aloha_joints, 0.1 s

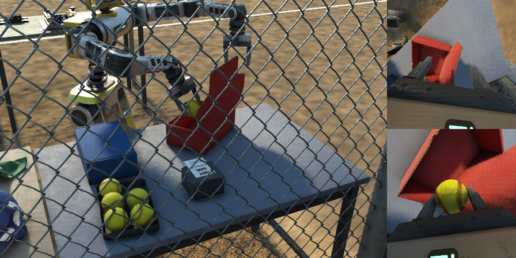R joints 89 36 -107 113 55 -66 133, 468 -96 155, 44 9 -89, 62 69 37, 70. L joints 98 18 -91 53 97 -89 -60, 598 128 295, 8 -10 -99, 99 -9 9, 90. Torso joints 458. Base. Camera 1006 -1621 926, -29 83 -47, 94 33 0
[1.710, 0.318, -1.589, 0.926, 1.698, -1.550, -1.054, 0.81, 1.558, 0.624, -1.873, 1.979, 0.956, -1.150, 2.327, 0.64, 0.458, 0.000, 0.000, 0.000]

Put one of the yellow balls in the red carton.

[1.707, 0.319, -1.589, 0.929, 1.697, -1.547, -1.052, 0.81, 1.495, 0.404, -1.828, 1.840, 0.886, -1.208, 2.494, 0.58, 0.460, 0.000, 0.000, 0.000]
